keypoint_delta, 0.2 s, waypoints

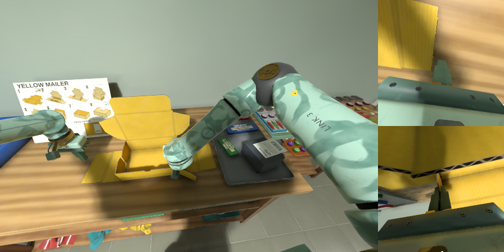R -51 461 361, -10 72 68, -99 0 -14, 2. L -469 484 319, 1 100 0, -100 1 -6, 0. Base. Head -13 42. Camera 517, 0 68 74, 100 0 0

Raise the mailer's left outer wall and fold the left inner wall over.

R500505501494501498503501499 L501519502495499499504499499
